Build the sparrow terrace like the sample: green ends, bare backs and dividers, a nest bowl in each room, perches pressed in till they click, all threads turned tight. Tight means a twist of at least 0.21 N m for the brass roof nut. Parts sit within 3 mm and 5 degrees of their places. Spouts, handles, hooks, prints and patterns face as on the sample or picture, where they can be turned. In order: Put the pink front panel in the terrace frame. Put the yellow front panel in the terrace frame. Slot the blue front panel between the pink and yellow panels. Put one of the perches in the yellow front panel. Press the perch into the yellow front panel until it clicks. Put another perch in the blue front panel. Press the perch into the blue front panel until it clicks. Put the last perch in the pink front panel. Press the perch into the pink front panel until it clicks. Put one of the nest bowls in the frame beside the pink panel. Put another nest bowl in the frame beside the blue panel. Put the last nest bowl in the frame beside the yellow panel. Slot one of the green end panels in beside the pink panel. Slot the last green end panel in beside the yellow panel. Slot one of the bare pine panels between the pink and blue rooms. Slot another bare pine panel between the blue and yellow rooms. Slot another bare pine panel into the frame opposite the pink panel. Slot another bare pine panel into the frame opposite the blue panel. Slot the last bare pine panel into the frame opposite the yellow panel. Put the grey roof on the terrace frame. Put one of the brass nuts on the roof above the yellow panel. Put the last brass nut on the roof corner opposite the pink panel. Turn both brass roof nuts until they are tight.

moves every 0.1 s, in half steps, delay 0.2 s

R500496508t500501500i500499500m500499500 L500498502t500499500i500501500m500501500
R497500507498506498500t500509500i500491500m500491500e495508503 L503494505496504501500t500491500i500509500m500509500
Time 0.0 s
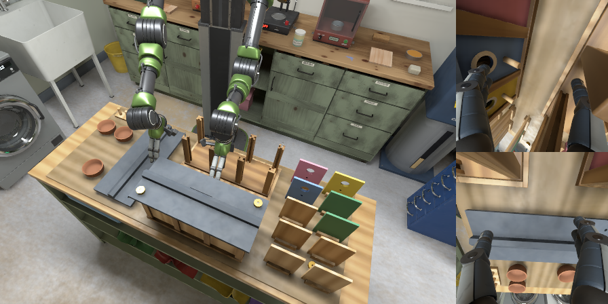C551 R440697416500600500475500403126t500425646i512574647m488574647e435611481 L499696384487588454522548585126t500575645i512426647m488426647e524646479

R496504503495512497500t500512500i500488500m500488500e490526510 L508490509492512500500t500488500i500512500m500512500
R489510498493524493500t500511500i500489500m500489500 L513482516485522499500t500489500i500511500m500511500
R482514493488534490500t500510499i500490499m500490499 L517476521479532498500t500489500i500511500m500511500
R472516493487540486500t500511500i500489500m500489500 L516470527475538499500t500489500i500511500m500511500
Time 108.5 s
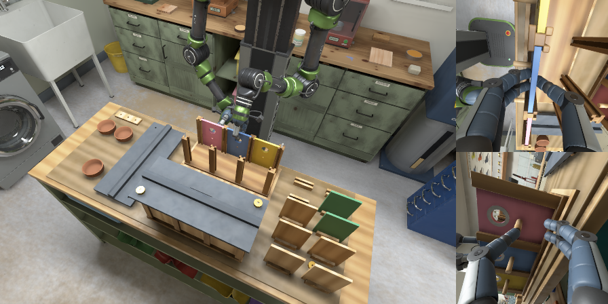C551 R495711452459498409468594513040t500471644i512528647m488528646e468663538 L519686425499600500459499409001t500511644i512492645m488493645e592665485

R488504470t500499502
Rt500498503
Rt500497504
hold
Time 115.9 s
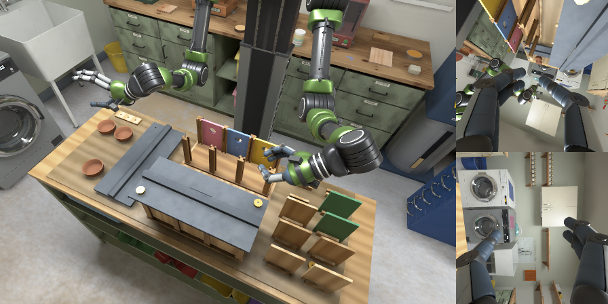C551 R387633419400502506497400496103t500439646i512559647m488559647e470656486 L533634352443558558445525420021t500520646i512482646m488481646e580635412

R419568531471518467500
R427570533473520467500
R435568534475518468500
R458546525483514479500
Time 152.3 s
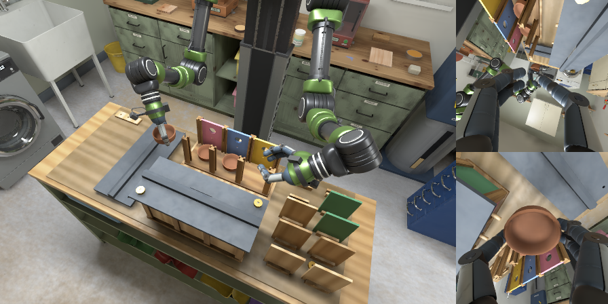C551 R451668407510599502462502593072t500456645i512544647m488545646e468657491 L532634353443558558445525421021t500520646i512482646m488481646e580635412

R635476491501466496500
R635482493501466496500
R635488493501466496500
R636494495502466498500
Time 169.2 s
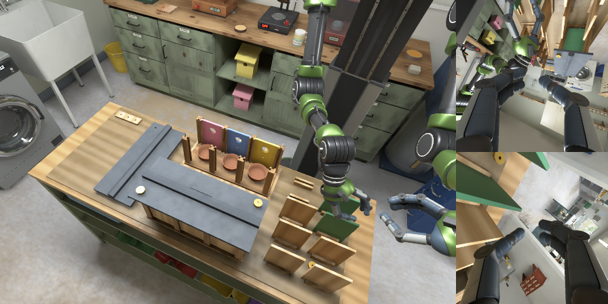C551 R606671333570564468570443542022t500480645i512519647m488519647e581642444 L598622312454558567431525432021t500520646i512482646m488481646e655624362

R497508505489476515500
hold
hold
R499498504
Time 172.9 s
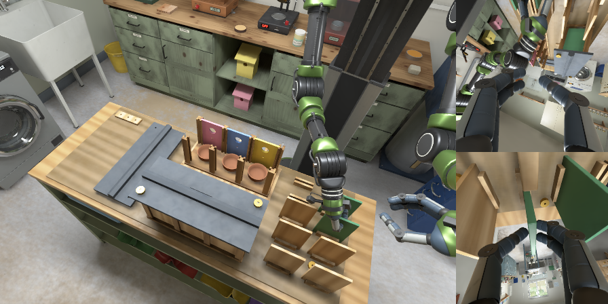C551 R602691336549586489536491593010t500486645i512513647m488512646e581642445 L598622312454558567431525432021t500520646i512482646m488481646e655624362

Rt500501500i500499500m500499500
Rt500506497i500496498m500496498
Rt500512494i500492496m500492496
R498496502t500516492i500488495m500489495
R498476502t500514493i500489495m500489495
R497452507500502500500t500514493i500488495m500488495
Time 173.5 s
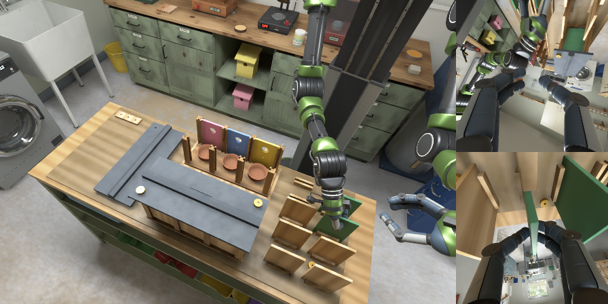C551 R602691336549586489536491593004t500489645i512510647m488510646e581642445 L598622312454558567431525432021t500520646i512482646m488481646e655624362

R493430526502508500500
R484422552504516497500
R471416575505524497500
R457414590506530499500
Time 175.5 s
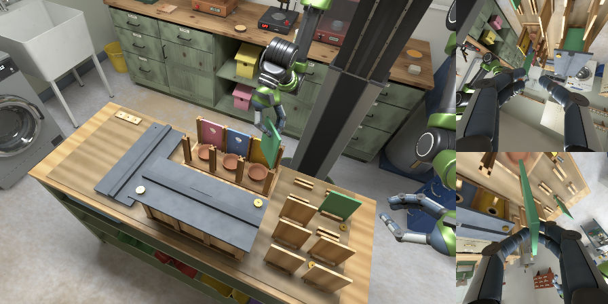C551 R539641390527587458594487532003t500490645i512510647m488510646e571652472 L598622312454558567431525432021t500520646i512482646m488481646e655624362

R380494570503540495500
R380498570502540498500
R382502571500538498500
R382504571500536500500
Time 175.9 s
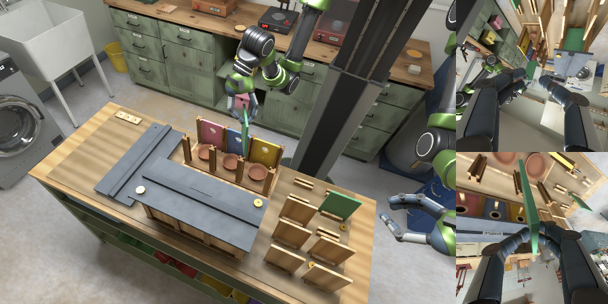C551 R517639401519586454598483509003t500490645i512510647m488510646e565651472 L598622312454558567431525432021t500520646i512482646m488481646e655624362

R384506573498536502500
R385506575499536506500
R389508578500534508500
R395508577500532510500
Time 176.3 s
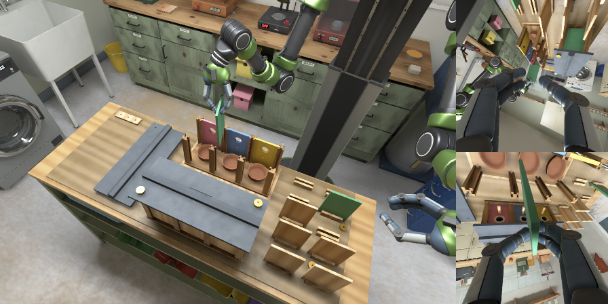C551 R496640413509586450598482487003t500490645i512510647m488510646e559650474 L598622312454558567431525432021t500520646i512482646m488481646e655624362

R414508567500526510500
R433508552502520510500t500513494i500487494
R456508536502514508500
R474510524501508506500
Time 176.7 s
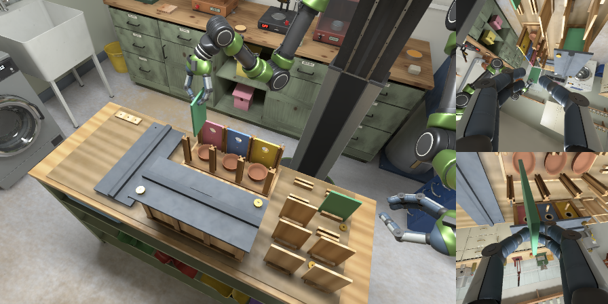C551 R478642425495586449594487470003t500490645i512510646m488510646e555649477 L598622312454558567431525432021t500520646i512482646m488481646e655624362

R488512513501504504500
R495514507
R499512504500502502500
hold
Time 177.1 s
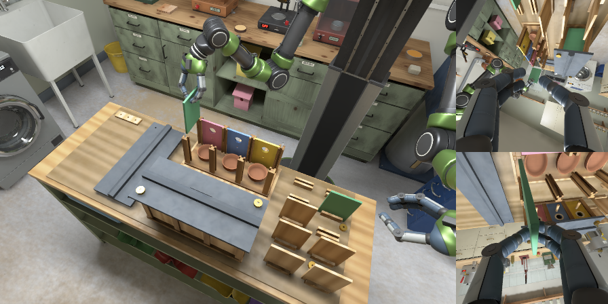C551 R472644429490586450593490465003t500490645i512509646m488510646e555649479 L598622312454558567431525432021t500520646i512482646m488481646e655624362

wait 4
R502498502
R504500501
hold
R502498502
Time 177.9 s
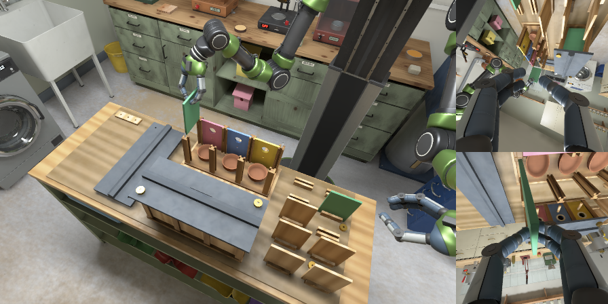C551 R472646429489586450593491464003t500490645i512509646m488510646e556650479 L598622312454558567431525432021t500520646i512482646m488481646e655624362

hold
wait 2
R496502503499500496500
R494504501499500494500
R494508501
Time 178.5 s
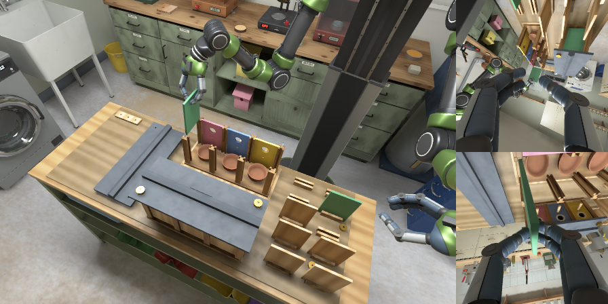C551 R472646429489586450593491464003t500490645i512509646m488510646e556650479 L598622312454558567431525432021t500520646i512482646m488481646e655624362

R496510503
R501512504
R503512504
R502508502
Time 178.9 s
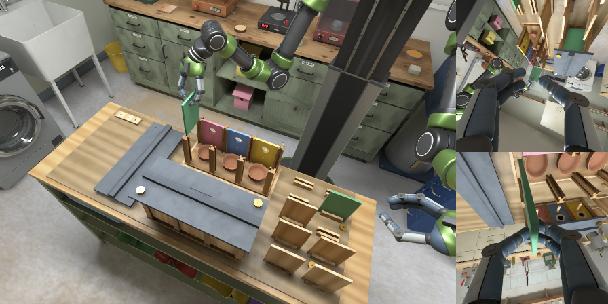C551 R471647429492586450593488464003t500490645i512509646m488510646e555650479 L597622312454558567431525432021t500520646i512482646m488481646e655624362

R502504502
hold
R500500502
Rt500512495m500487494
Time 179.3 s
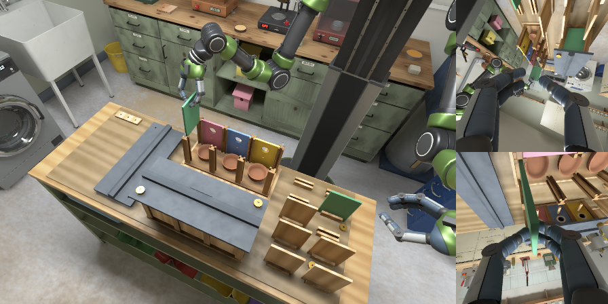C551 R471649429492586450593488464003t500490645i512509646m488510646e556650480 L598622312454558567431525432021t500520646i512482646m488481646e655624362

hold
hold
R502520502
R502544502
R502572502
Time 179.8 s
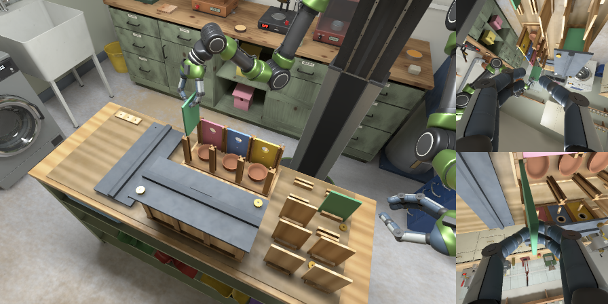C551 R471649429492586450593488464003t500490645i512509646m488510646e556650480 L598622312454558567431525432021t500520646i512482646m488481646e655624362

R502588502
R502598502
R503600504
R503594504
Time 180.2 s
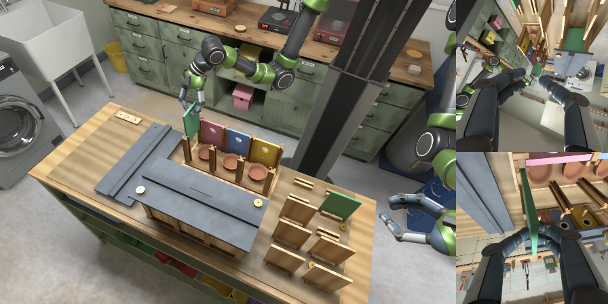C551 R471662429492586450593488464003t500490645i512509646m488510646e561651482 L598622312454558567431525432021t500520646i512482646m488481646e655624362

R502586502
R502566502
R502548502
R502532502
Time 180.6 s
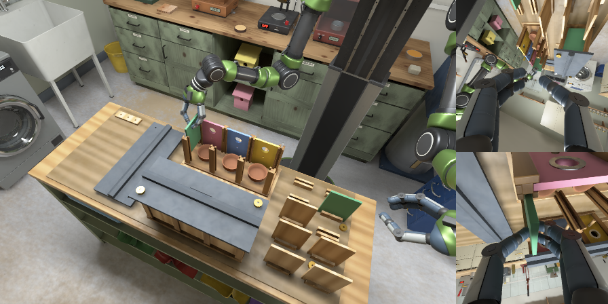C551 R471679429492586450593488464003t500490645i512509646m488510646e568653485 L598622312454558567431525432021t500520646i512482646m488481646e655624362

R502526502
R502522502
R502520502
R502514502
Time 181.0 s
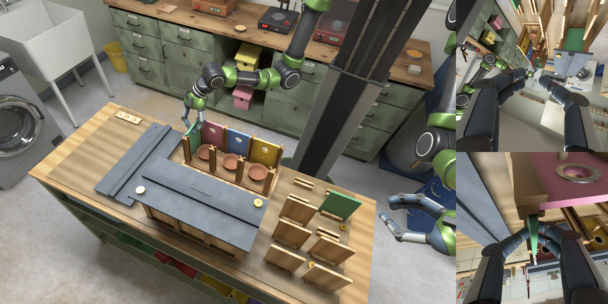C551 R472685429492586450593488464003t500489645i512509646m488509646e570653486 L598622312454558567431525432021t500520646i512482646m488481646e655624362

hold
hold
hold
Rt500507498i500494498m500494498
Rt500501500i500500501m500500501
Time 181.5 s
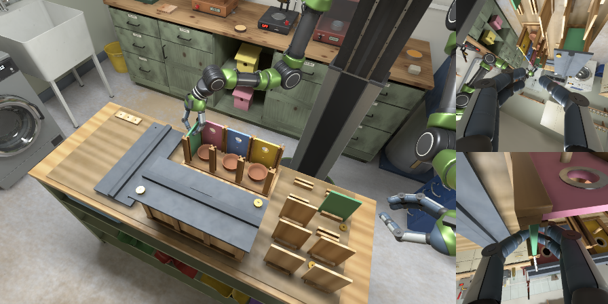C551 R472687429491586450593489464004t500489646i512510647m488510646e570653486 L598622312454558567431525432021t500520646i512482646m488481646e655624362

Rt500498500i500502500m500502500
Rt500497500i500503500m500503500
Rt500496499i500504499m500504499
Rt500493500i500507500m500507500
R500498502t500493500i500507500
Rt500495500
Rt500498500m500503500
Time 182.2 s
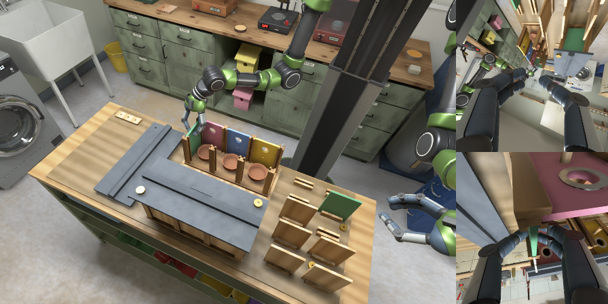C551 R472688429492586450593488464012t500484645i512514646m488514646e570653486 L598622312454558567431525432021t500520646i512482646m488481646e655624362

hold
R500486502
R500462502
R511438496498496500500
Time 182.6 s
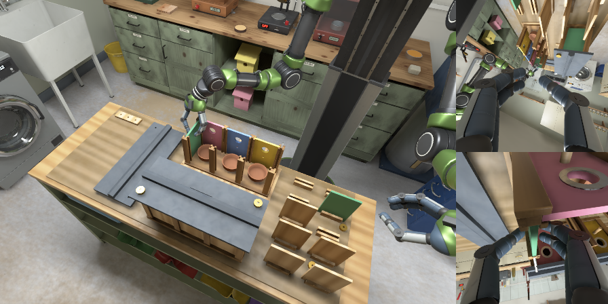C551 R472687429492586450593488464022t500480645i512519646m488519646e570653486 L598622312454558567431525432021t500520646i512482646m488481646e655624362

R532426487498490500500
R560434473498480502500
R588454460496470503500
R606476450496464503500
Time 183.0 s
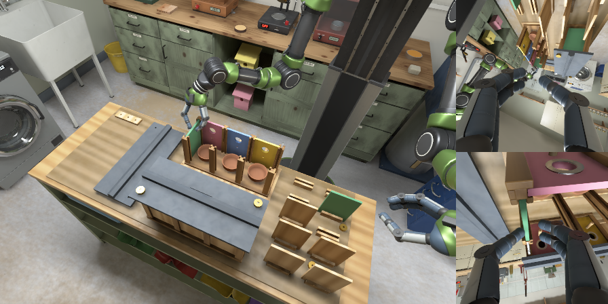C551 R475677428493586449594488467022t500480645i512519646m488519646e570653485 L597622312454558567431525432021t500520646i512482646m488481646e655624362

R615490442496462501500
R616498439498462498500
R614500440498462498500
R614502440497462496500
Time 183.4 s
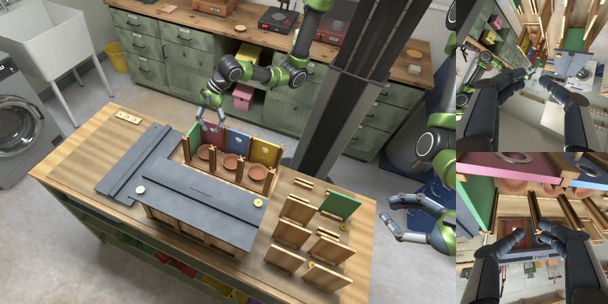C551 R493673419502585448599490488022t500480645i512519646m488519646e577654488 L598622312454558567431525432021t500520646i512482646m488481646e655624362

R614504440497462496500
R614506440497462496500
R614506440497462496500
R615506442497464495500
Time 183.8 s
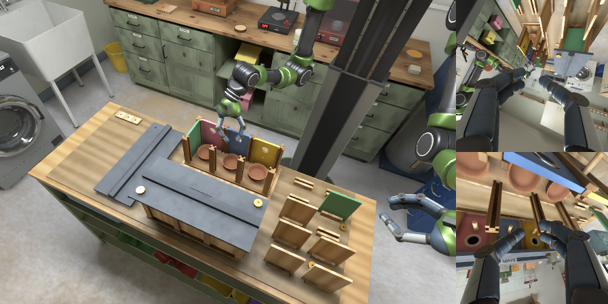C551 R514674408515585449599489511022t500480645i512519646m488519646e583654492 L598622312454558567431525432021t500520646i512482646m488481646e655624362

R614504440497464495500
R614504440495464495500
R614504440495464495500
R615504442494464493500
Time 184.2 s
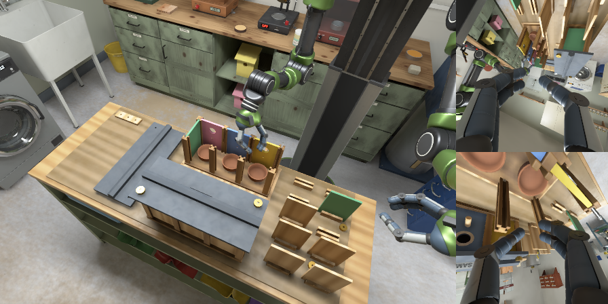C551 R534675397528584453594487533022t500480645i512519646m488519646e584654494 L598622312454558567431525432021t500520646i512482646m488481646e655624362

R615504442494464493500
R614502440494464493500
R614502440495464495500
R614502440495464495500
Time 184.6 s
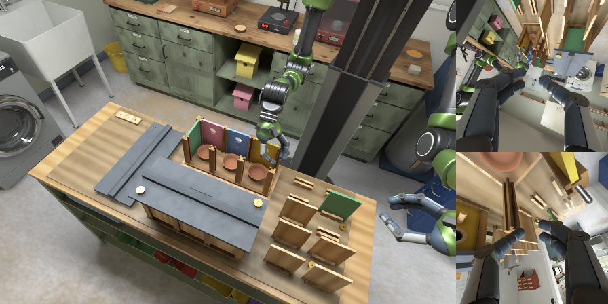C551 R555676386541581458584485553022t500480645i512519646m488519646e583654494 L598622312454558567431525432021t500520646i512482646m488481646e655624362

R614500440495466495500
R612500440493466495500
R614500440493466495500
R614502440493466495500
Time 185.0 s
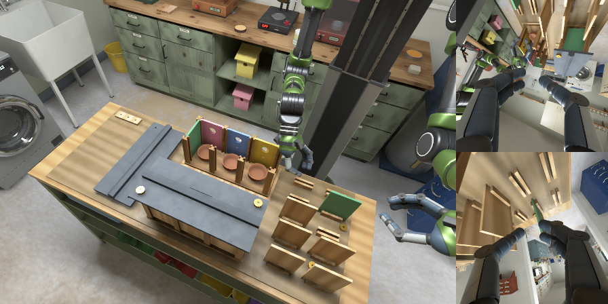C551 R576676376551579466570484570022t500480645i512519646m488519646e581654488 L598622312454558567431525432021t500520646i512482646m488481646e655624362

R614504438491466498500
R611506436491464498500
R610510437490464500500
R599510443490468500500
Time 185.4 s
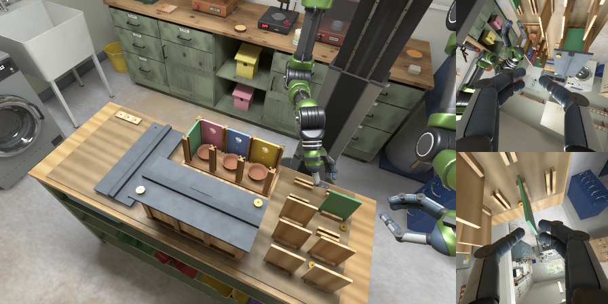C551 R596677365559577475553486583022t500480645i512519646m488519646e580653478 L598622312454558567431525432021t500520646i512482646m488481646e655624362

R577510456492476502500
R549508472494484501500
R526502487
R509500496
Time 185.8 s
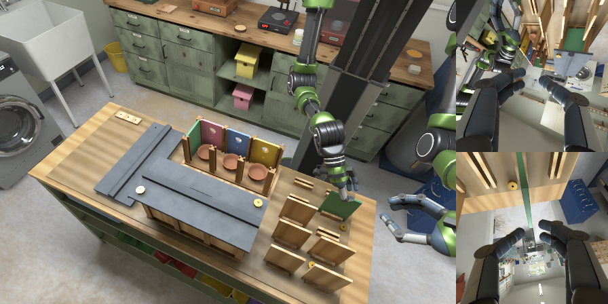C551 R613679355562576483537491592022t500480645i512519646m488519646e582651467 L598623312454558567431525432021t500520646i512482646m488481646e655624362

hold
hold
hold
hold
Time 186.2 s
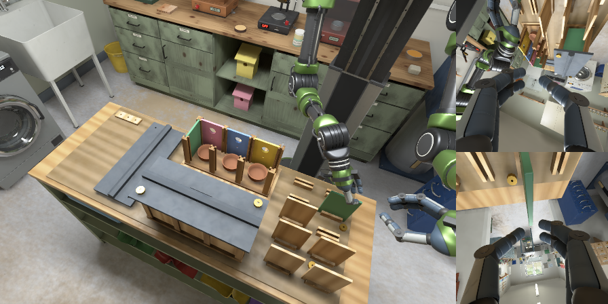C551 R615679354563576483535492593022t500480645i512519646m488519646e583650465 L598622312454558567431525432021t500520646i512482646m488481646e655624362

hold
R499498504500498500500
R497498505
hold
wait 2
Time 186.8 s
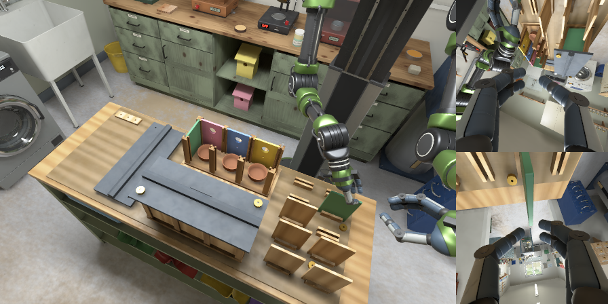C551 R615679354563576484534492594022t500480645i512519646m488519646e583650465 L598622312454558567431525432021t500520646i512482646m488481646e655624362

R499518504
R497538507t500503500i500497500m500497500
R496550509t500504499m500498500
R498548509498502500500t500503500m500498500
R497540507t500504499i500497499m500497499
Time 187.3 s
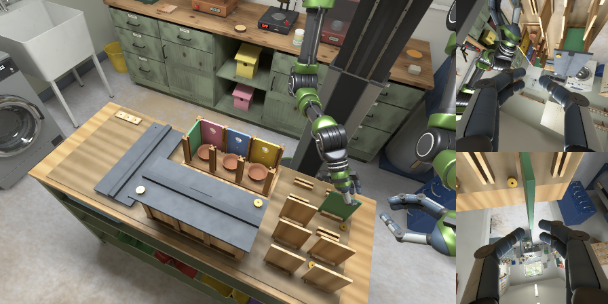C551 R615682354563576484534492594022t500480645i512519646m488519646e583651465 L598622312454558567431525432021t500520646i512482646m488481646e655624362

R499534506t500509497i500493498m500493498
R499520504t500502500i500498500m500499500
Rt500498501i500502501m500501501
Rt500495502
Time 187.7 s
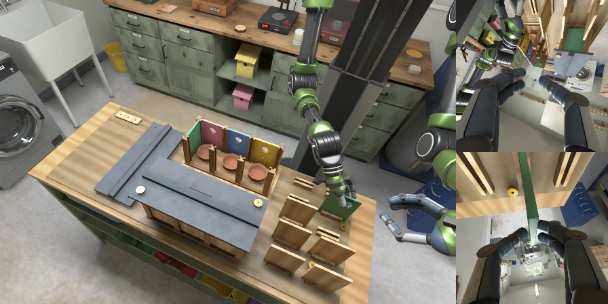C551 R614690355563576483535492593012t500485644i512514646m488515646e583651467 L598622312454558567431525432021t500520646i512482646m488481646e655624362

Rt500502501i500497501m500498501
Rm500496500
Rt500505500i500495500m500495500
Rt500505500i500494500m500495500
